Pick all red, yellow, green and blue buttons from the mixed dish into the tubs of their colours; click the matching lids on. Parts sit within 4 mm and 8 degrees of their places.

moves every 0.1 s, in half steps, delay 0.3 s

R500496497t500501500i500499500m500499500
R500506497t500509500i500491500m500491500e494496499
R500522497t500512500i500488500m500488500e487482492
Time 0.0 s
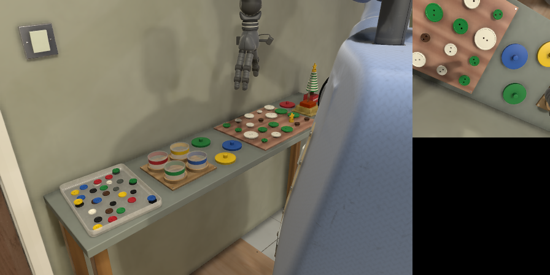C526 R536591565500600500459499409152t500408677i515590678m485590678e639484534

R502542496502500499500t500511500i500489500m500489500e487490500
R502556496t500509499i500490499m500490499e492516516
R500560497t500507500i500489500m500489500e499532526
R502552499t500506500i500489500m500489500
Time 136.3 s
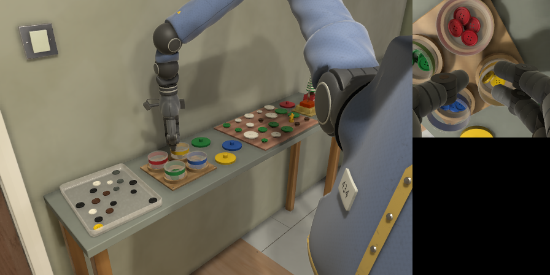C526 R464630512500600500490500600027t500474677i515524678m485524678e556484528

R447496405498522501500
R446498403500522503500
R444498405500522503500
R444500405498522501500
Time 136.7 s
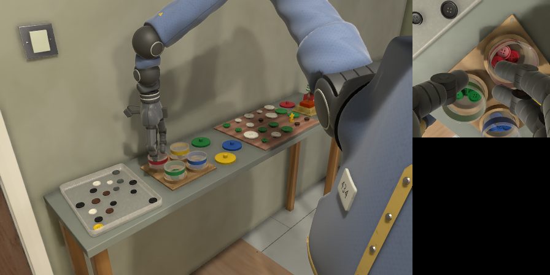C526 R452630492501600501507499600028t500474677i515524678m485524678e541486526

R445500406497524502500
R445502406497524502500
R445504406498522501500
R444508407498522501500
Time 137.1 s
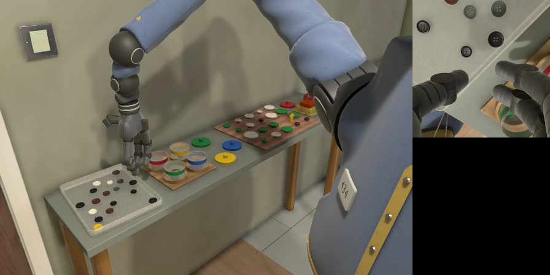C526 R441631472501600501523499597028t500474677i515525678m485525678e522483517

R444512407500522503500e416524460
R449516411500522503500e421542474
R456524423498524501500e428540474
R463528437498522501500
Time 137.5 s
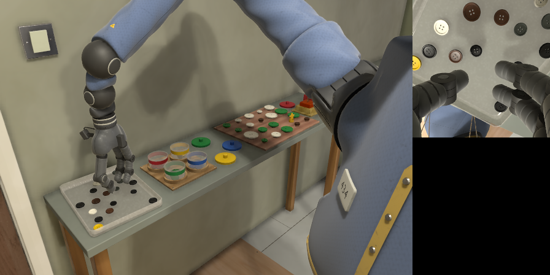C526 R427633450501600501540499591028t500474677i515525678m485525678e499483503

R477528459500514503500
R491522477500506503500
R498512491
R500502497498500501500
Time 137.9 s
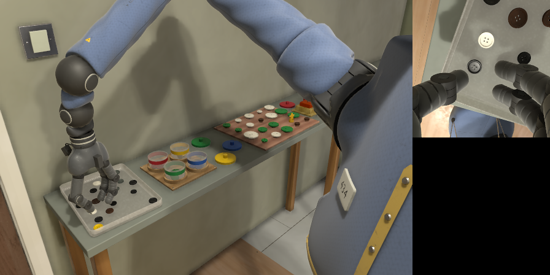C526 R419639437501600501553499585028t500474677i515525678m485525678e486488496

hold
hold
R504512502
R506526505
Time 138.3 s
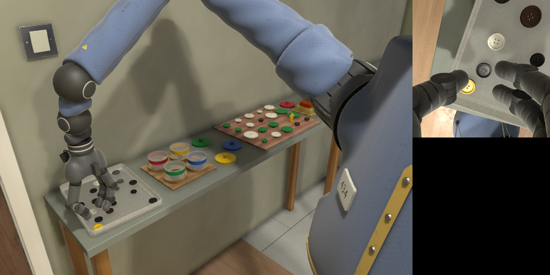C526 R419641436500600500554500584028t500474677i515525678m485525678e484490495

R505526504
R503516500
R507506492
R511500484
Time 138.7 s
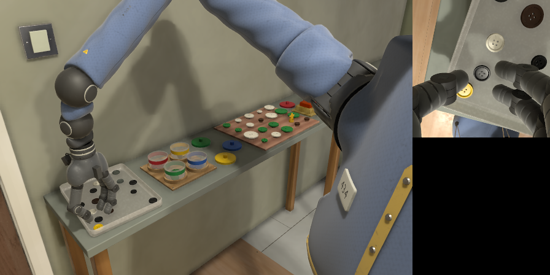C526 R419645437500600500554500584028t500474677i515525678m485525678e484491496

R518496474
R522496469
R519496476
R516498488
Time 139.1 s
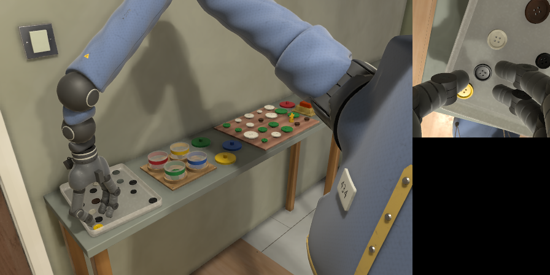C526 R420647435500600500554500584028t500474677i515525678m485525678e482492496

R520498503
R522496513t500504500i500495500m500495500
R517492510t500505500
R507484502t500505500i500495500m500495500e510504513
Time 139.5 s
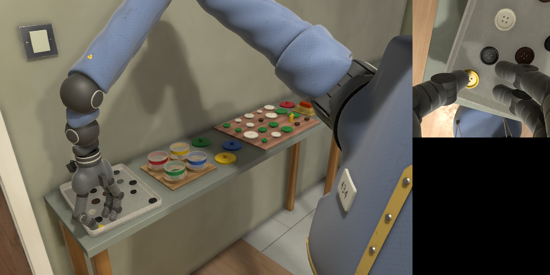C526 R425647432500600500554500584028t500474677i515525678m485525678e483491495

R496472491t500503499i500498499m500498499
R489468486t500505499i500496499m500496499
R490476487t500502500i500498500m500498500
R498490494t500504499i500497499m500497499
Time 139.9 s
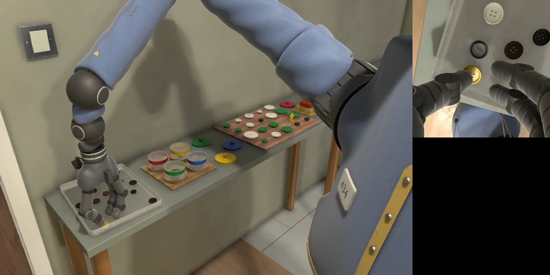C526 R427645433500600500554500584019t500479677i515520678m485520678e485491497

Rt500498501i500501501m500501501
Rm500501500
Rt500498501
hold
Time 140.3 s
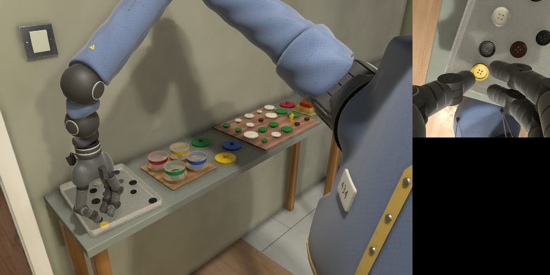C526 R425641431500600500554500584012t500482676i515517677m485517677e485489496

R502504499
R503520500
R503526500t500505500i500494500m500496500
R503522500
R502510499t500505500i500494500
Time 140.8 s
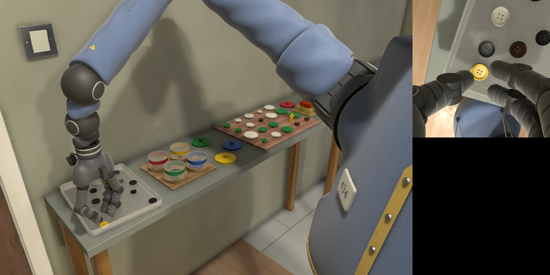C526 R425642431500600500554500584016t500480677i515519678m485518678e485489496

Rt500505500i500494499m500495500
Rt500505500i500494499
Rt500505500i500494500m500496500
R502490499t500499500m500495500
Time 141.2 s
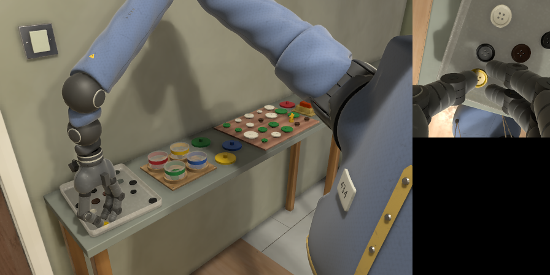C526 R425647432500600500554500584006t500485677i515513679m485515678e483492496

R502480499t500502499i500500499m500499500
R504462502t500505497i500499498m500497498
R508442507t500509496i500497497m500496497e534486522
R509442508i500496498m500494497e533498531
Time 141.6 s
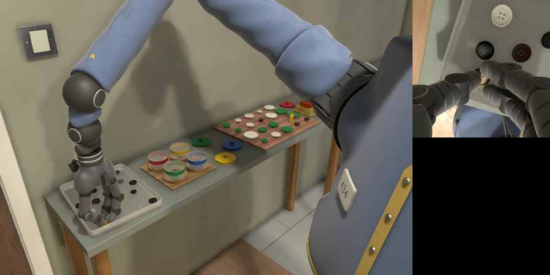C526 R425646432500600500554500584000t500487677i515507678m485511679e484491496

R506468505m500494498
hold
Rt500506498i500497499m500496498
hold
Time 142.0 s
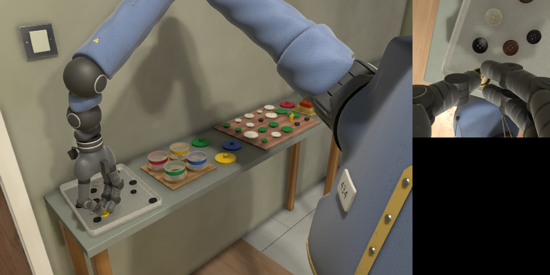C526 R426637433500600500554500584000t500488676i515508677m485512678e489489499

R508490507t500505498i500498499m500496498
R516476525
R529470549t500504498m500496499
R539474573
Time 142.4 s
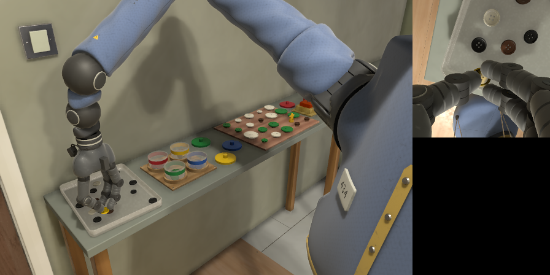C526 R426636433500600500554500584000t500489677i515509677m485513678e489489499

R548482591
R552488601e590530578
R554492602
R554496602t500505498i500497499
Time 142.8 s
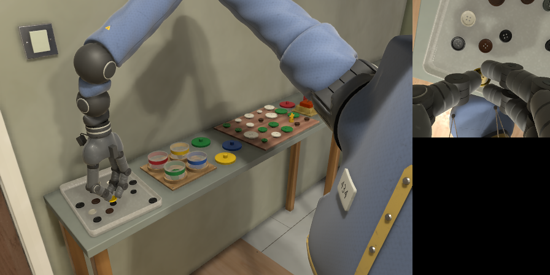C526 R432631446500600500554500584000t500489676i515509677m485513678e504489511

R554496602
R555496601
R552496596
R547498587
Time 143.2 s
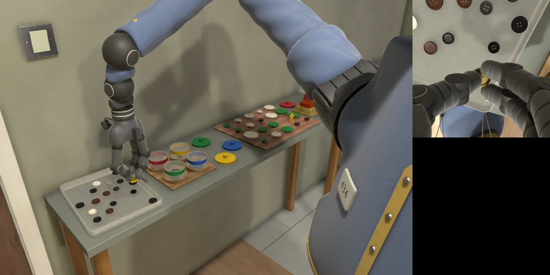C526 R442630467499600499554501584000t500489676i515509677m485513678e525497527

R541498579503500498500e569550539
R538498574e563542531
R537498570e557504513
R537496570e548458491
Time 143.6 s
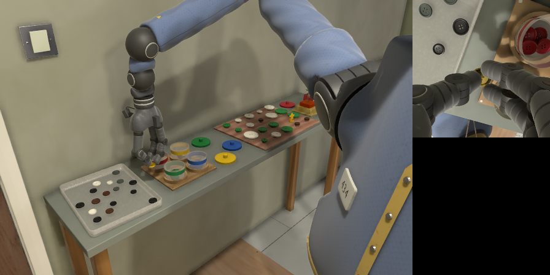C526 R451630485499600499554501584000t500489676i515509678m485513678e540505536

R542494581t500503499i500498500m500497499e547420473
R549494593t500504499e555428474
R548502591e553464488
R540512577i500498499m500496498
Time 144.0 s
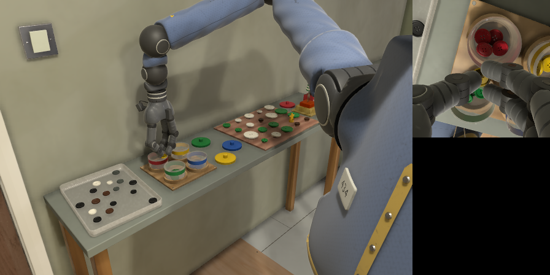C526 R459631500500600499554501584000t500489676i515509678m485513678e553506539

R527522550
R514524522t500503499m500497499
R505516504t500501499i500501499m500498499
Rt500496499i500505500m500502499
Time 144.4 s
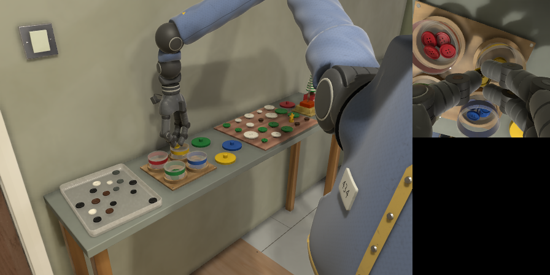C526 R468632518500600500554501584000t500489677i515509678m485513679e564496536

Rt500492500i500509501m500505500
Rt500491500i500509501m500506500
Rt500494500
R500496497
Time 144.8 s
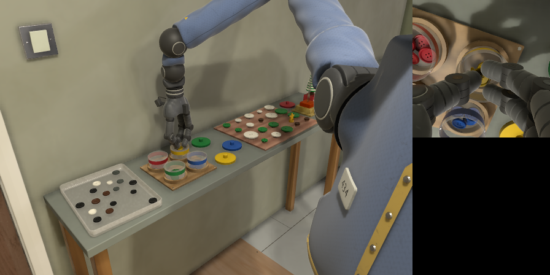C526 R469636522500600500554500584000t500488676i515510677m485513678e565498536

hold
hold
hold
hold
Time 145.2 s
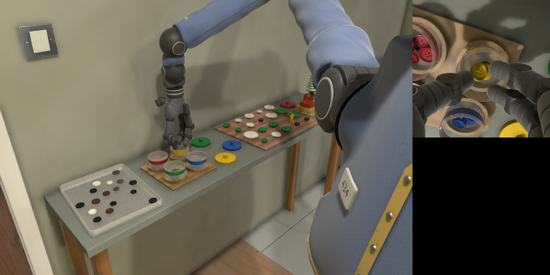C526 R469635522500600500554500584016t500480676i515518678m485518678e565498536

hold
hold
R504488502500506500500t500498500i500502500m500502500
R508480507500516500500
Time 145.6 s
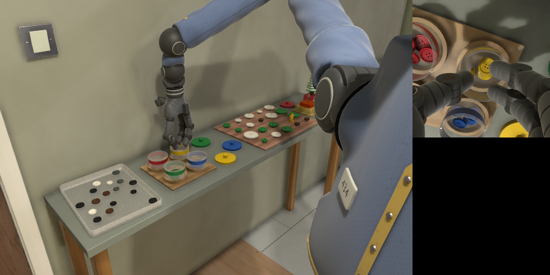C526 R469635522500600500554500584016t500480676i515518678m485519678e565498536

R516474518500526500500
R523476531500532500500
R528480541500536500500
R535486547500536500500
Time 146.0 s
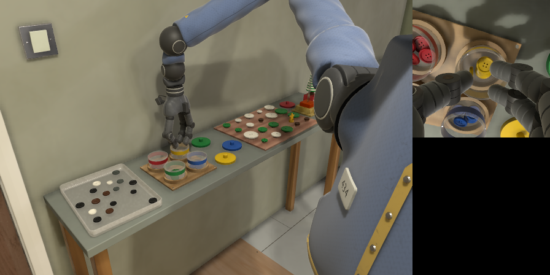C526 R470633523500600500560500580019t500478676i515520678m485520678e567496536

R537490550500536500500
R538494551502536499500
R538498551502536499500
R535502551500536500500
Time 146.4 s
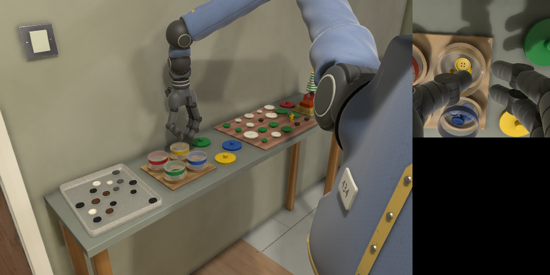C526 R476630532500600500578500562020t500478676i515520678m485520678e575494535

R537508550500536500500
R536512548503536500500
R527520537503536500500
R519524526502534499500
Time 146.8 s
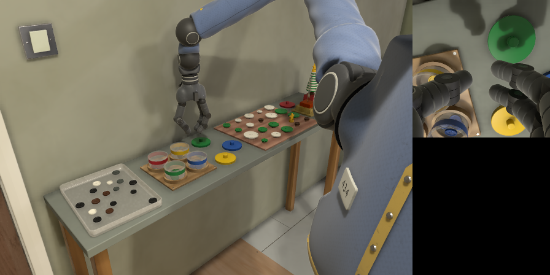C526 R483631543500600499592500540020t500478676i515520678m485520678e581493534

R512524513502528499500
R506518505500522500500
hold
hold
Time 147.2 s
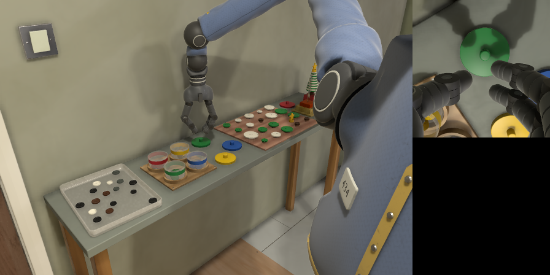C526 R488635550500600500598500518020t500478676i515520678m485520678e583495535

R503496498503500500500
hold
hold
R497506502
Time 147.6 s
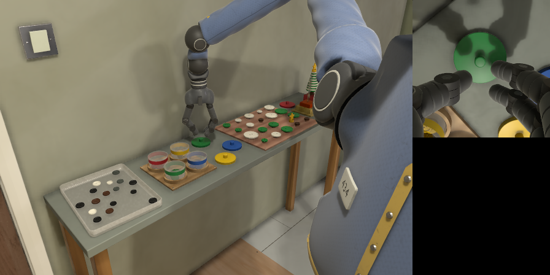C526 R489638551500600499600500508020t500478676i515520678m485520678e583497536

R494516505
R495526504
R500530500t500503500i500495500m500496500
R502528499t500504500i500494500m500495500
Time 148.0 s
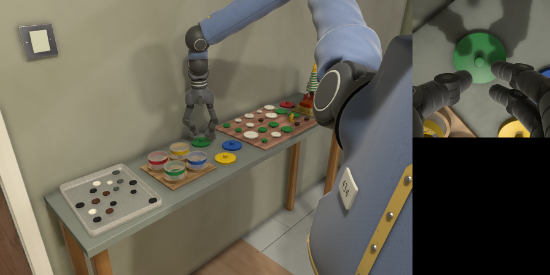C526 R488639552500600500600500508020t500478676i515520678m485520678e582499537

R502522499m500495500
R502512499500500500500t500504501i500494500m500495500
Rt500504501i500494500m500495500
Rm500495500
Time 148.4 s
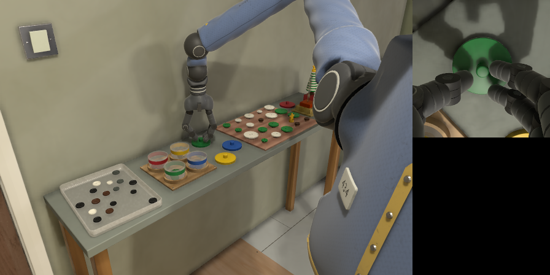C526 R488645552500600500600500508015t500480676i515517678m485518678e581501538

Rt500506500i500499499m500495500
R503508498t500507499m500495500
Rt500502499i500496499m500499500
R503506498t500504498i500490497m500498498
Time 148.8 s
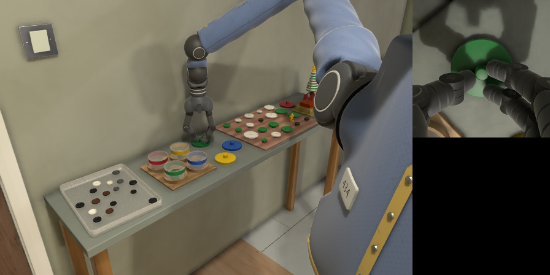C526 R488645552500600500600500508008t500483677i515515679m485512678e580502538

R503504498t500507497i500486496m500495497
R502494499t500511495i500486495m500493496
R502484499m500495498
R502466499
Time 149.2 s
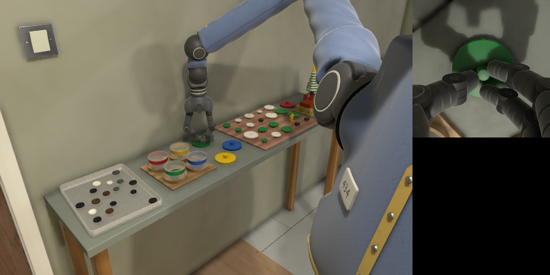C526 R488646552500600500600500508004t500486677i515516679m485509678e580502538

R502454496t500508497i500488496m500500501
R502464496t500505498i500491497m500503502
Rt500504499m500504502
hold
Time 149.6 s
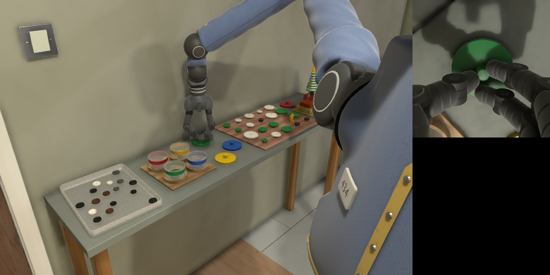C526 R488642552500600500600500508000t500486676i515515679m485503675e582499537

Ri500492497
R503494498t500505498
R501478492
R496462481
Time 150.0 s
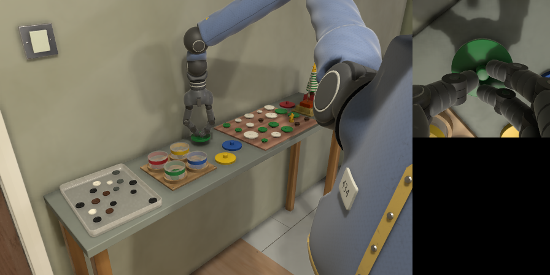C526 R488639552500600500600500508003t500485677i515514679m485506676e582498536

R489452458e505496496
R484454435
R477462415i500492497
R472470406t500507497i500491497m500499499
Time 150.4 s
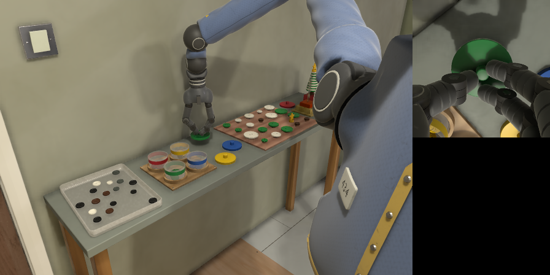C526 R487635551500600500600500508003t500485677i515514679m485507677e583496535

R470480400t500508496i500490496m500498499
R472484399t500509496i500489496m500497499
R471488397t500510496i500488496m500497499
R472490399t500510496i500487495m500497499
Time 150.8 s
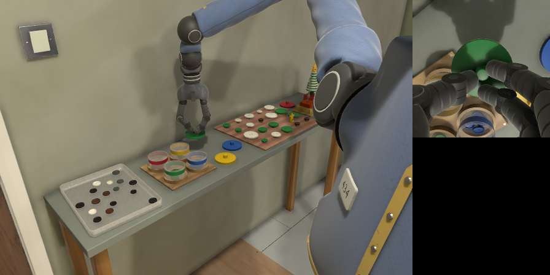C526 R482627532500600501600500508002t500485677i515515679m485506676e580496535

R472494399498500501500
R472496399t500510496i500486495
R473502403
R474508412t500508497i500487495m500501500e439524508
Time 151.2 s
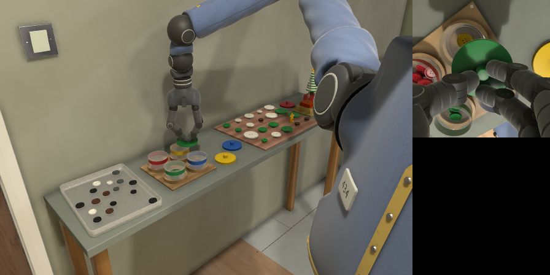C526 R476626514501600501600499508000t500486676i515515679m485504675e574500537

R482514429t500509496i500486495m500500499e444496495
R486518448t500510496e452478486
R493520468m500499500e470484490
R496516485
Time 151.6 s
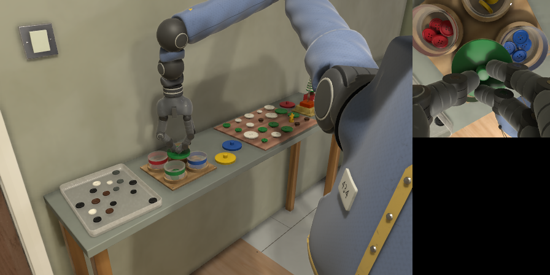C526 R471627494500600501600500508000t500486676i515515679m485503675e562505539

R499508496
Rt500506498i500488496m500502501
Rt500503499i500491497m500505502
hold
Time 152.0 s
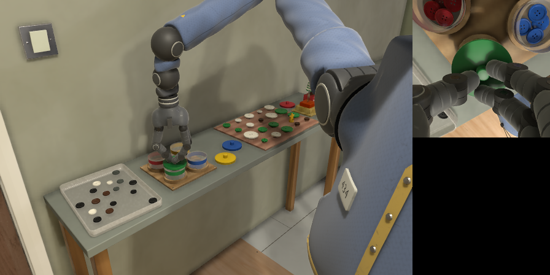C526 R469631486501600501600499508000t500487676i515515679m485503675e553501537

R503498498t500504498m500503501
R502504499t500505498
R502508499
R502510499
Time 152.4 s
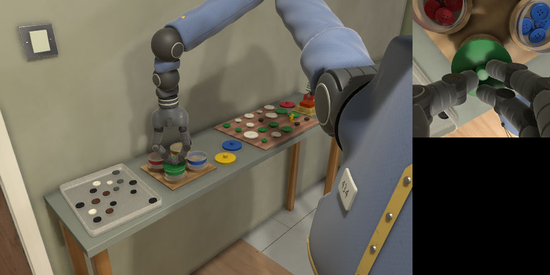C526 R468631486500600500600500508003t500485677i515514679m485506676e553502537

R502510499
R502508499
R502510499t500506498i500491497m500499500
R502514499t500508497i500490496m500498499
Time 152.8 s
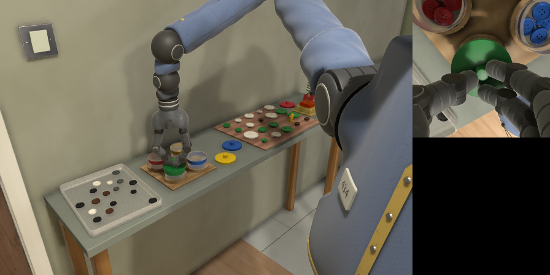C526 R468633486500600500600500508003t500485677i515514679m485507677e553503537

R502516499t500509497i500489496
R502518499t500511496m500497499
R504520499t500511495i500488496m500497499
R504520499t500511495i500487496m500497499
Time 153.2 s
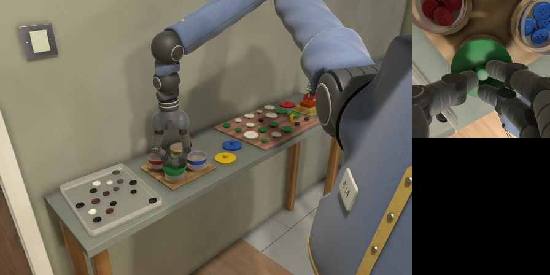C526 R468634486500600500600500508002t500485677i515515678m485506676e552503538

hold
hold
R504508499500494500500t500509497i500489498
R504496499500488500500t500503499i500496499
